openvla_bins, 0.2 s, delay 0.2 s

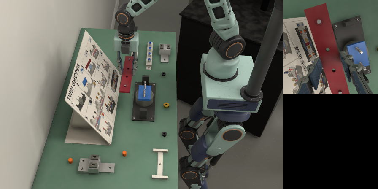R -63 -108 1465, -1 70 71, 100 7 -6, 43. Base. Camera 1144, 1 -69 -73

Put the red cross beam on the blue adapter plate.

150 140 120 128 127 127 62 128 128 128
